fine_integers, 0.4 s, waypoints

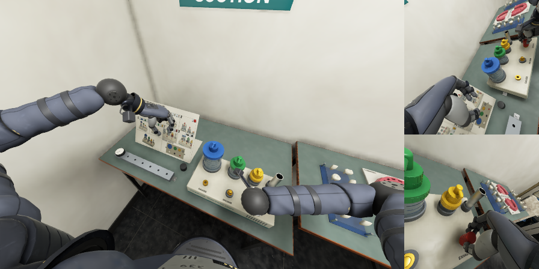R 347 -182 878, 1 1 -100, 55 -83 0, 19, tips 15 29 124, 25 62 125, 6 64 125, -10 43 56, -22 42 51. L 480 241 1082, 0 0 -100, -64 76 0, 26, tips 15 -26 124, 24 -67 125, 6 -67 126, -10 -40 66, -21 -39 60. Base. Camera 129 16 1472, 67 13 -73, 19 -98 0
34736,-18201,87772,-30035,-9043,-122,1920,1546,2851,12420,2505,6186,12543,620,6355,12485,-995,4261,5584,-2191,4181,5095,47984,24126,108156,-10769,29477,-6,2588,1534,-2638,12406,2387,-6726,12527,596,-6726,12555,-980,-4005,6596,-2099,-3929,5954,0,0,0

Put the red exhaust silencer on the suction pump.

34551,-18338,87540,-30355,-8095,21,413,1838,5155,11720,2197,4839,12061,623,5318,12077,-1060,4241,5593,-2127,4103,5187,47958,24070,108159,-10789,29471,-5,2600,1527,-2577,12458,2384,-6690,12527,594,-6732,12552,-988,-4001,6588,-2148,-3933,5898,-9,0,-4
